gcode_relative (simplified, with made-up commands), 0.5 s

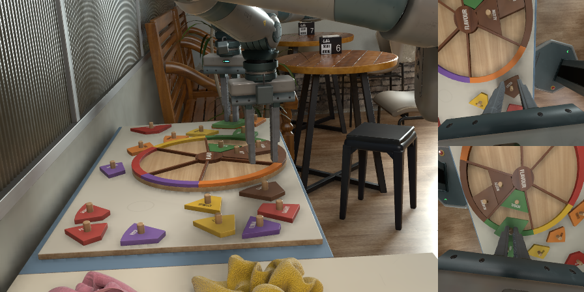R 580 -225 856, 1 -1 -100, 100 -3 1, 11. L 432 63 844, 1 -1 -100, -92 -39 -1, 36. Base. Camera 192 1117 1198, 29 -91 -29, -96 -29 -6

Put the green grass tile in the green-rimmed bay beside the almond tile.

T1 G91 G1 X-12.1 Y8.8 Z-13.2 A0.2 B0.4 C-2.1 S0.3
T2 G91 G1 X-3.9 Y13.1 Z-13.8
